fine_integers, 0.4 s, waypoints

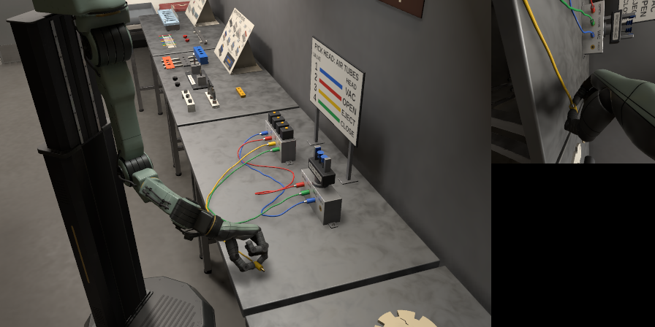R 588 -154 909, 64 -32 -70, 47 88 3, 3, tips 22 40 128, 24 70 131, 8 53 77, -14 50 69. Base. Camera 956 -1050 1862, -34 77 -53, 92 38 -4
58766,-15417,90876,5805,22858,-2072,269,2228,3977,12844,2432,6975,13095,778,5336,7710,-1358,5008,6909,0,0,0

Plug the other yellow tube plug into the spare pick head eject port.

59190,-12790,91222,4182,23154,-1404,7,2253,4358,12697,2497,6545,12918,778,5341,7700,-1358,5176,6830,3,0,2
